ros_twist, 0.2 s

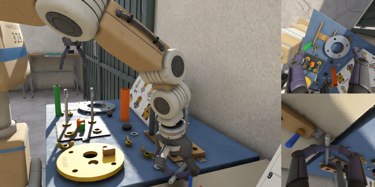R 473 -429 18, 23 17 -96, -61 80 0, 6, tips 0 -13 129, 0 9 129. L 306 299 221, 0 0 -100, 86 50 0, 126, tips 0 75 146, 0 -74 147. Base. Camera 182 -869 367, 38 89 -24, 92 -38 3

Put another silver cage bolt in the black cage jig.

right_twist: {linear: {x: 0.017, y: 0.009, z: 0.075}, angular: {x: 0.00, y: 0.00, z: 0.00}}
right_gripper: {position: 0.000}
right_thumb: {thumb_x: 0.000, thumb_y: -0.005, thumb_z: 0.006}
right_index: {index_x: 0.000, index_y: 0.010, index_z: 0.005}
left_twist: {linear: {x: 0.000, y: 0.000, z: 0.000}, angular: {x: 0.00, y: 0.00, z: 0.00}}
left_gripper: {position: 0.126}
left_thumb: {thumb_x: 0.000, thumb_y: 0.000, thumb_z: 0.000}
left_index: {index_x: 0.000, index_y: 0.000, index_z: 0.000}
cmd_vel: {linear: {x: 0.000, y: 0.000}, angular: {z: 0.00}}
